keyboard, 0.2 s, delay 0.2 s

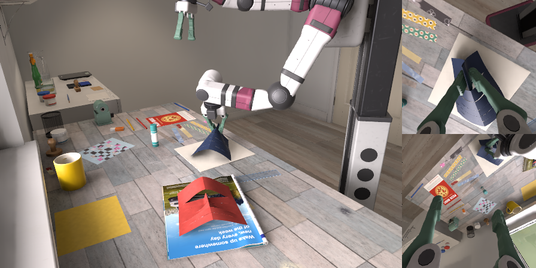R -67 120 1246, -14 99 -10, -40 -15 -90, 100. L 39 450 1088, 9 96 26, 95 0 -32, 2. Camera 513, -2 39 92, 100 5 0

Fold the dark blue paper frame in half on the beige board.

L> r13 z42
